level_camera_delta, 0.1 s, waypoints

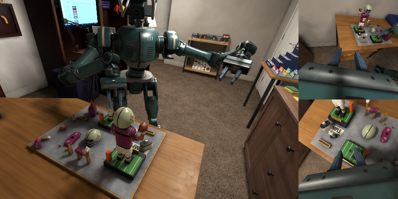R -125 382 574, 16 82 -55, -96 -1 -29, 35. L 362 243 620, -58 54 -61, -72 1 69, 40. Base. Camera 1306, 4 51 86, 100 -7 0

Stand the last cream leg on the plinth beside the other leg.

R526494486500506500508 L500500500 B500500500
